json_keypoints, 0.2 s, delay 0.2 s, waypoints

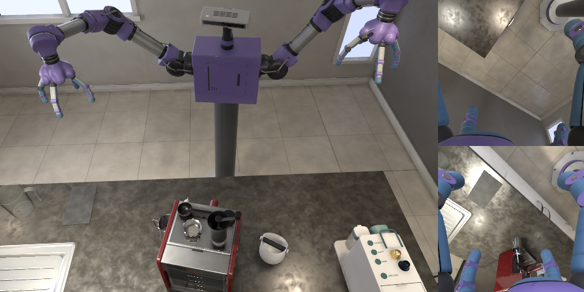R 451 -656 1402, 6 3 -100, -4 100 2, 180, tips 0 -100 179, 100 0 179, 0 100 179, -100 0 180. L 342 565 1552, 4 -3 -100, -2 -100 3, 195, tips 0 110 179, 146 0 157, 0 -110 179, -146 0 157. Camera 1465 50 2289, -66 -4 -75, -6 100 0
{"right": {"points": [443.8, -659.3, 1521.4, 455.6, -756.1, 1399.4, 446.7, -556.4, 1404.0], "thumb": [0.0, -99.9, 179.3], "index": [99.7, 0.0, 179.5], "middle": [0.0, 99.6, 179.5], "ring": [-99.6, 0.0, 179.5]}, "left": {"points": [337.3, 568.7, 1671.5, 340.0, 457.6, 1554.7, 344.1, 672.9, 1548.7], "thumb": [0.0, 109.7, 178.9], "index": [146.4, 0.0, 157.2], "middle": [0.0, -109.9, 178.8], "ring": [-146.4, 0.0, 157.2]}}

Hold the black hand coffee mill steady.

{"right": {"points": [483.9, -644.0, 1507.0, 538.2, -712.9, 1386.4, 503.0, -539.9, 1401.9], "thumb": [0.0, -91.2, 179.1], "index": [83.8, 0.0, 179.2], "middle": [0.0, 83.8, 179.3], "ring": [-83.8, 0.0, 179.3]}, "left": {"points": [331.3, 575.8, 1648.6, 345.7, 451.2, 1547.3, 364.9, 663.7, 1517.7], "thumb": [0.0, 109.8, 178.8], "index": [145.5, 0.0, 157.8], "ring": [-145.5, 0.0, 157.8]}}
